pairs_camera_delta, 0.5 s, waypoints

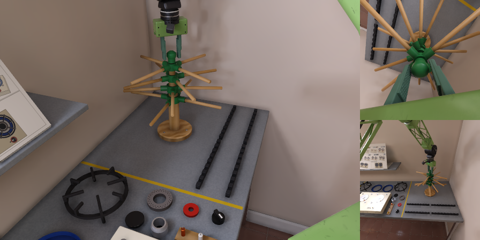R -31 -229 1013, 3 84 55, -96 18 -23, 44. Base. Camera 688, -3 -84 -54

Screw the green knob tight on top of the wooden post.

position x=+0 y=+0 z=+0 grip=-40 | base forward=+0 left=+0 turn_left=+0.0
